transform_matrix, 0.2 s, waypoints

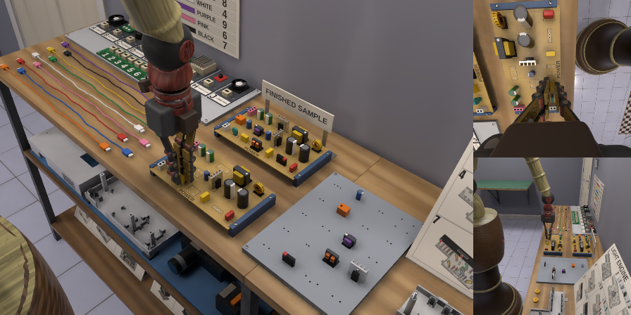R 514 32 35, 0 0 -100, -99 11 0, 8. Camera 45 -475 668, 60 46 -65, 62 -78 1
matrix: -0.107 -0.994 -0.001 0.514 -0.994 0.107 0.000 0.032 0.000 0.001 -1.000 0.035; gripper: 0.008

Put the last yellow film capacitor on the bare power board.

matrix: -0.107 -0.994 0.000 0.515 -0.994 0.107 0.001 0.032 -0.001 0.000 -1.000 0.033; gripper: 0.000
